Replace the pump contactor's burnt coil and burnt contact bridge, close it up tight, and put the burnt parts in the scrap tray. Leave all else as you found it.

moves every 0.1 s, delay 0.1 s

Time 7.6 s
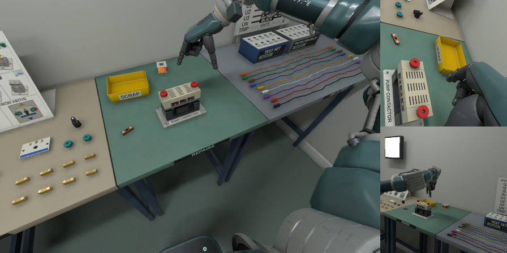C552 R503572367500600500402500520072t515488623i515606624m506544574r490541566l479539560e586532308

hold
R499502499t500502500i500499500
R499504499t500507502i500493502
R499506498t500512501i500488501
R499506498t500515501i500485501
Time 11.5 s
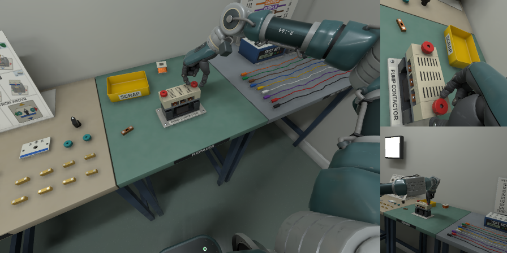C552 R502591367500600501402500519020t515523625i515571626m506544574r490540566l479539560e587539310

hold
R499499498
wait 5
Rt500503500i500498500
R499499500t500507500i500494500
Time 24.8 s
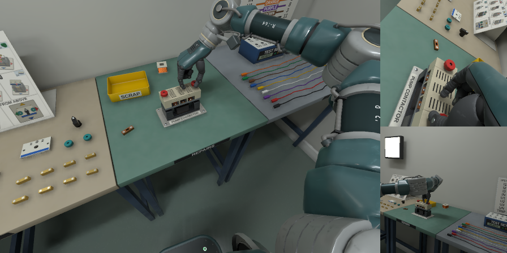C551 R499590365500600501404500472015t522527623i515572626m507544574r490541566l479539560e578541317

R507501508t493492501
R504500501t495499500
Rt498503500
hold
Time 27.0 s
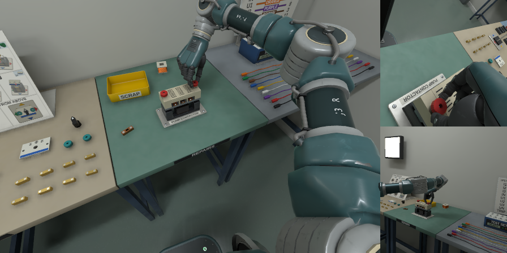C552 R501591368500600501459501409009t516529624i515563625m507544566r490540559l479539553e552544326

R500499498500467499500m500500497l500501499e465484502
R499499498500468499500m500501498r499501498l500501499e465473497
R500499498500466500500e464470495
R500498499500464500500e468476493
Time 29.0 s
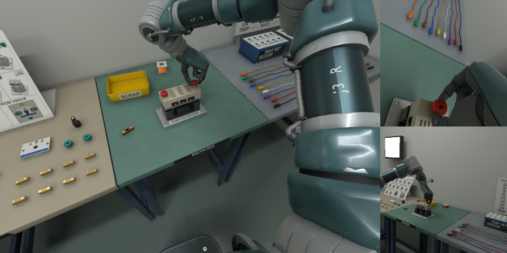C552 R502590368500600500598500520010t514529624i515562625m507545563r490543556l478541551e542515318

hold
hold
R500490498
R500480497501502500500
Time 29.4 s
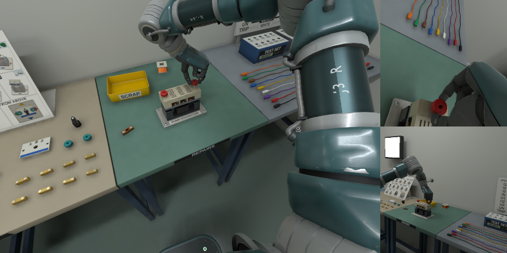C552 R502589368500600500598500519010t515529624i515563625m507545563r490543556l478541551e542515318

R501479492501505500500e500489494
R504487485500509500500
R506500479500513500500
R507510476500516500500
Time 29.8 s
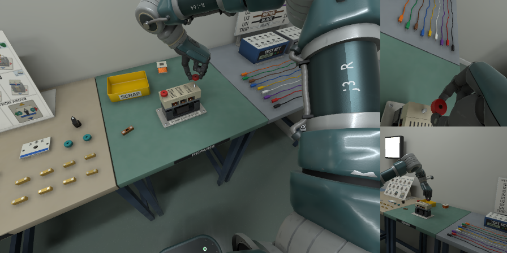C552 R503583365500600501599500512010t515529624i515563625m507545563r490543556l478541551e543511316

R507516476500517499500
R506517478500518500500
R505518481500518500500
R505518482499518500500
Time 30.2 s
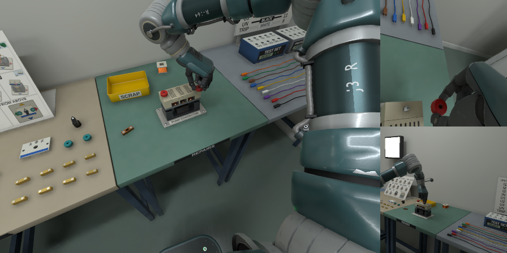C552 R506589356500600501599500488010t515529624i515563625m507545563r490543556l478541551e545513316

R505519483499517500500
R504519484500517500500
R504520484500518500500
R504521484500518500500
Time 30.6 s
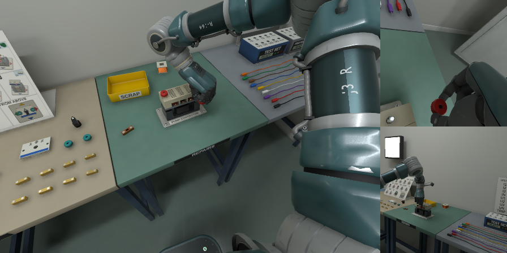C552 R508597349500600501593500463010t515529624i515563625m507545563r490543556l478541551e547516318

R505523484500518500500e511517506
R505526484500517500500e512521507
R503530488500515501500e511525508
R501532492500512501500e509529509
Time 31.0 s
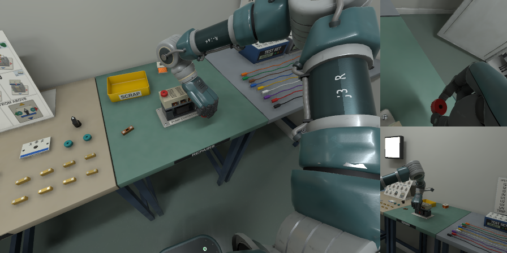C552 R511607343501600501580500440010t515529624i515563625m507545563r490543556l478541551e551523320

R501526496500507500500e506524507
R500517498500503500500
R499507499
hold
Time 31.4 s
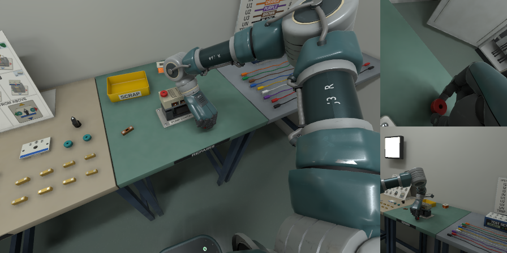C552 R511618341500600501572500431010t515529624i515563625m507545563r490543556l478541551e553532323

hold
Rt501510497i501490497
Rt500504499i500497499
R499499499t500499500i500501500
Rt500499500i500501500
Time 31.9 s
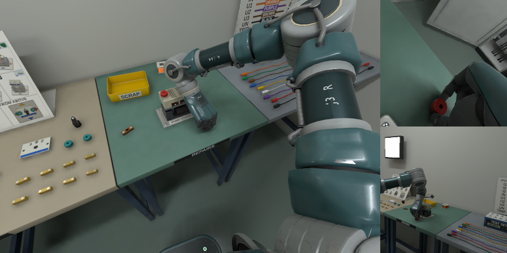C552 R511618342500600501572500431012t515527624i515565625m507545563r490543556l478541551e553532323

Rt500498500i500501500
R500497498t500498500i500502500
R500489498t500494500i500505500m500500502r500499501l500499501
R499480499500505500500i500506500m500499505r500499502
R494469501500523500500m499500506r500498506l500499504
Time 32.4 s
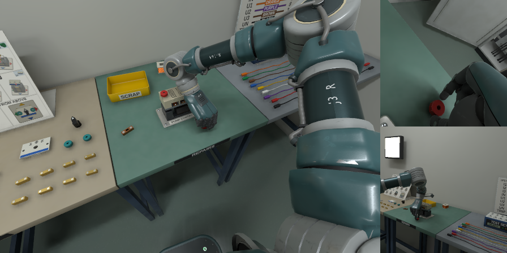C552 R511616341500600501572500431018t515523624i515568625m507545564r490542556l478541551e554531323

R489463503500541500500t500499500m499500506r500499504
R482462506500551500500i500501500m500500505l501499506
R475465508500553500500m500500502r500500505
R471467510500553500500m500500502l501499504e509499497
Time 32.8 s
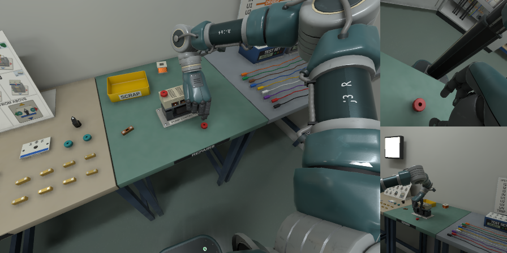C552 R504599344500600501511501401022t515521624i515572625m506544572r490541562l478539558e558527320

R470469510501553500500m500500502r500500504l500500502
R468473511501553500500l500500501
R465476512501553501500e514496494
R463480513500554501500
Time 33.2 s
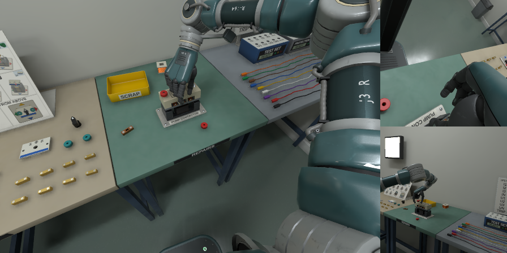C552 R493588349501600501446502416022t515521624i515572625m506544574r490540566l478539560e561525319

R463484513500553501500
R467492511501546500500e503489494
R473501509501537500500e502494496
R483513505501528501500e505501498
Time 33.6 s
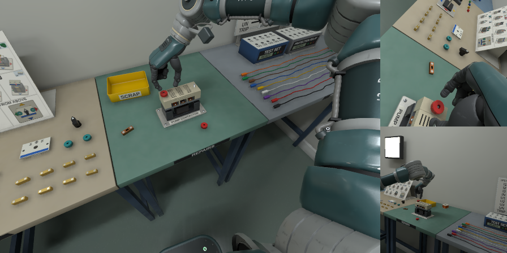C552 R478583354501600500404501471022t515521624i515572625m506544574r490540566l478539560e565521316

R492520502502520501500e507506500
R498520499501511500500e506508501
R499514498501504500500
R499508498
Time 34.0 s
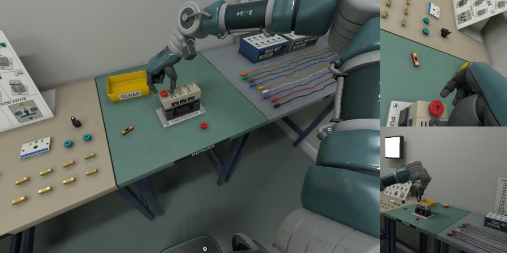C552 R475590355500600500400500496022t515521624i515572625m506544574r490540566l478539560e566522316

hold
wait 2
Rt500505500i500495500
R499498499
Rt500505500i500495500
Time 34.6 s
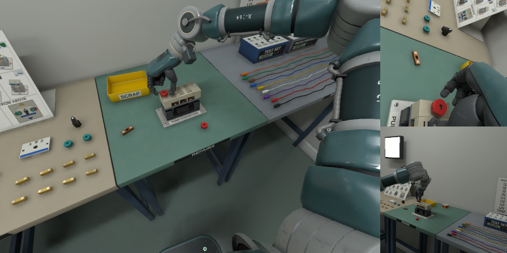C552 R475591355500600501400500495020t515522624i515571625m506544574r490540566l478539560e566522316

R499499498t500505500i500495500
Rt500504500i500495500
R500500499t500499500i500495500
hold
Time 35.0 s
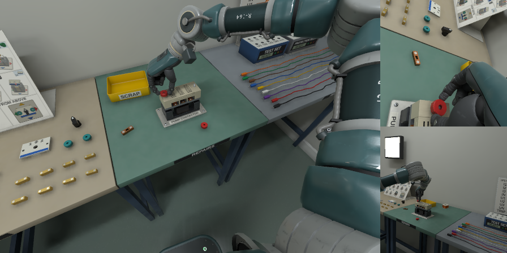C552 R475591355500600501400500495012t515527625i515565626m506544574r490540566l478539560e566522316

Rt501509498i501492498r500500499l501500499
Rt502518495i503485494m500500497r500500497l501500497
Rt502523493i503479492
Ri503480492m500500497r500500497l501500497
Rm500500497r500500497
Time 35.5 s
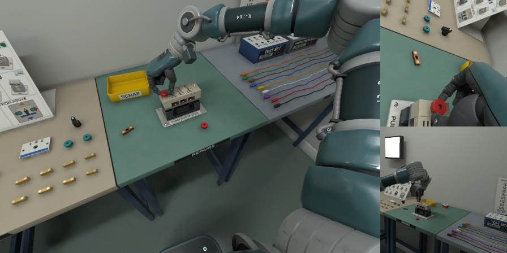C552 R475591355500600501400500495009t515529624i515562625m507544571r490540563l479539557e566522316

R499500498500498500500m500500497r500500497l500500498
R499500498500488500500m500500497r500500497l500500498
R499499498500477500500
R499499498500467499500m500500497r500501497l500501498
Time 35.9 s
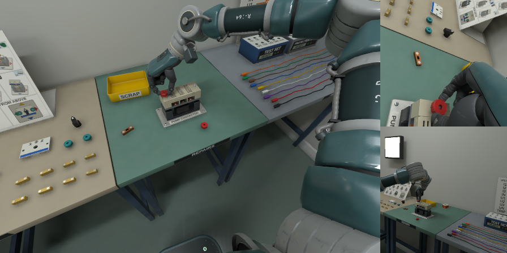C552 R475591355500600501401500489009t515529624i515562625m507544568r490540560l479539554e566524317

R499499498500460499500
R500500498500452500500m500500497l500501498
R500499498500445500500m500500497r499501499
R500499499500441499500
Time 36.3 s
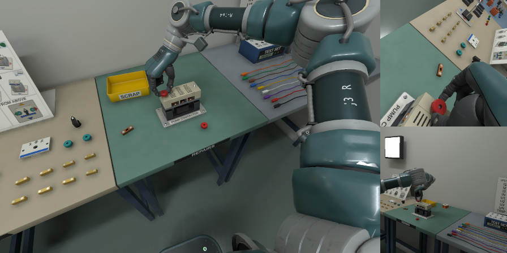C552 R475591355500600501429501430009t515529624i515562625m507544564r490541557l479540552e550534324

R500499498500444499500
R500499498500464499500m500501500r500501499l500501499
R500499498500486499500
hold
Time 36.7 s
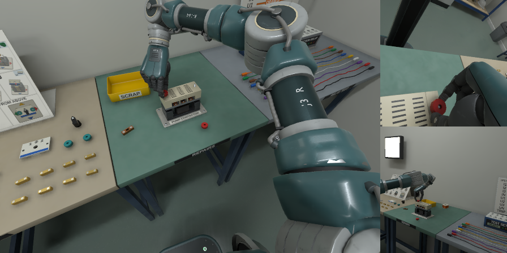C552 R476591355500600501485501401009t516529624i515562625m507545563r490542556l478541551e536537326

hold
hold
R500499499500500500500
R500499499500501500500t500511497i502489497
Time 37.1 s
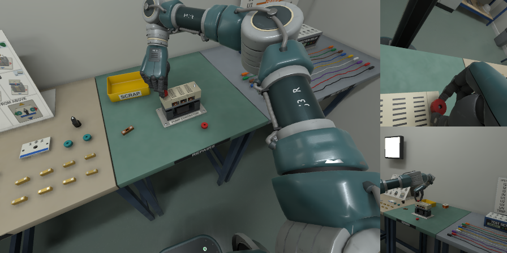C552 R476591355500600501486501401009t515530624i515563625m507545563r490542556l478541551e535537326

R500499499500503500500t500499500i500499500e499498500
R500500499501516500500i500501500
R499500499501538500500t500498500i500501500
R500500499500554500500t500498500i500501500
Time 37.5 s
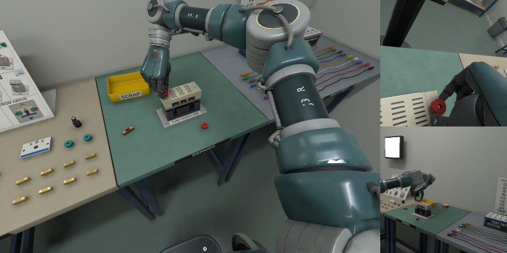C552 R476592355501600502460502408013t515527624i515565626m507545563r490542556l478541551e543535325

R500499499500560501500t500498500i500502500
R499499498500548501500t500495500i500506499m500499504r500500503l500499503e543487487
R498499498500525501500i500506499m500499506r500499504
Ri500504500m499500506r500497504l501498506
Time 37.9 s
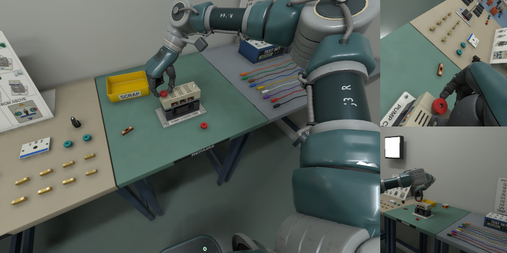C551 R475591355501600501413501450020t515523624i515571625m507544567r490542559l478541553e558530322

R498500499t500499500m499500506r500499505l501499504
Rm500499505r500499504l500500503
R495499499i500499500r500500504l500500502
R485499502m500500502r500500502
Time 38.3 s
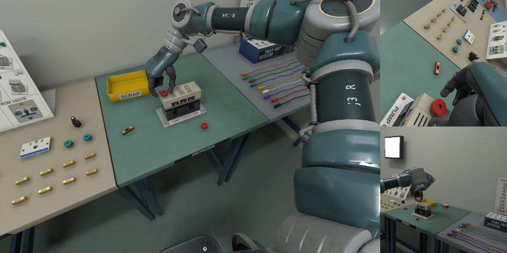C552 R475591355500600501413501451021t515522624i515572625m506543573r490540564l478540558e558530321

R478500500500499500500r500500502l501500501
R478500495l501500501
R484499487
R492498481t502505500
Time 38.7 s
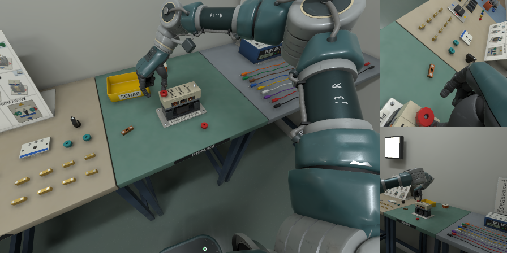C552 R467591355500600501413501450025t513518625i515572625m506544574r490540566l479539559e553531322

R502499479t504506500
R511499482t507505500
R518500490t508500500
R520500501
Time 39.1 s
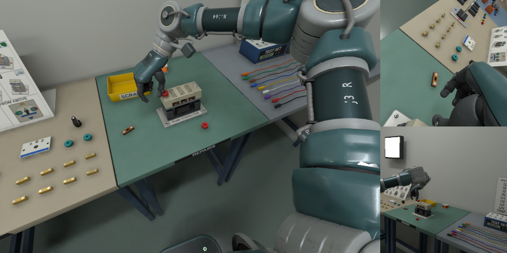C552 R469591348500600501414501450015t514528624i515572625m506544574r490540566l479539559e557529322

R515501510t503494501
R507500517t499493501
R497500517t498494501
R488499514t495495500
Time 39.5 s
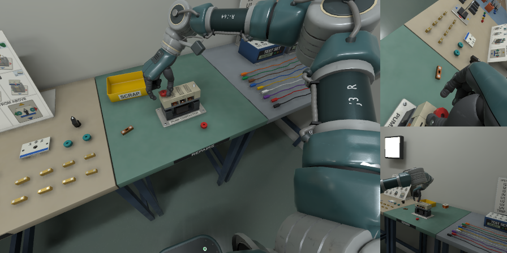C551 R474591353500600501413500450020t522523624i515572625m506544574r490540566l479539559e559530321

R482499506t493498500
R480499496t493502500
R484499487t496504500
R492498480t499506499
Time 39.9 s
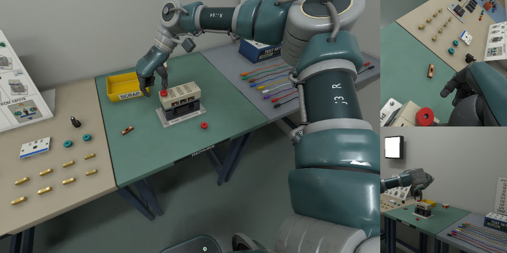C552 R467591355500600501413501450027t512516625i515572625m506544574r490540566l479539559e553531323

R502498479t502506499
R511499483t505505500
R518500490t507501501
R520500500t507497501
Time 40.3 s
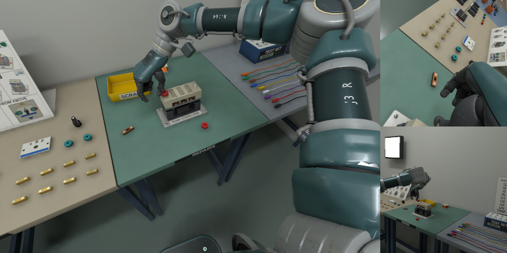C552 R469591348500600501414501450015t511528623i515572625m506544574r490540566l479539559e557529322

R516501510t505493501
R508501518t502490502
R498500519t498489502e488502504
R488500516t495491501
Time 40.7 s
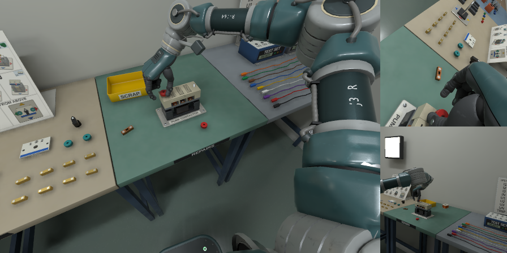C551 R473591354500600501413500450021t522521625i515572625m506544574r490540566l479539559e558530322

R482500507t493496500
R480499496t494500500
R485498487t496504500
R493498481t499505500
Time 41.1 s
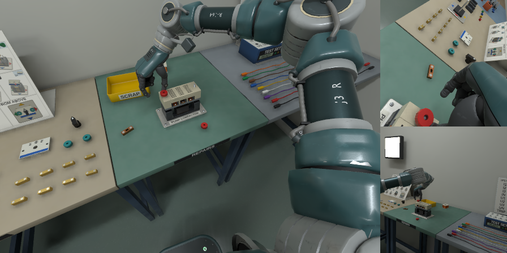C552 R467591355500600501413501450029t513514625i515572625m506544574r490540566l479539559e553530322

R502499480t502508500
R511499482t506508500
R518500489t510504500
R521500500t511499500
